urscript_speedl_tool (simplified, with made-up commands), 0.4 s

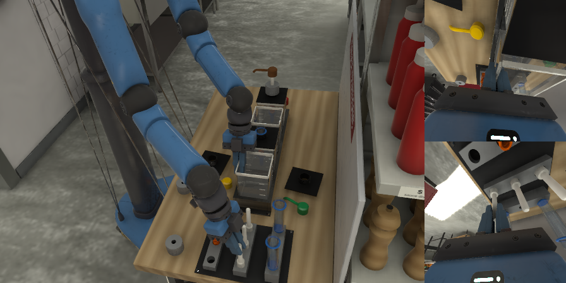R -18 814 531, 29 94 -18, 51 1 86, 11. L 3 806 802, -7 94 -34, 96 -2 -27, 7. Base. Camera 920, -7 65 76, 99 10 0

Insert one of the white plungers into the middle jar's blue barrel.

right: speedl(in_tool([0.000, 0.000, 0.000, 0.00, 0.00, 0.00]), a=5)
right: rq_move(254)
left: speedl(in_tool([0.000, 0.000, 0.001, 0.02, 0.01, -0.03]), a=5)
left: rq_move(204)
set_base([0.000, 0.000, 0.000])
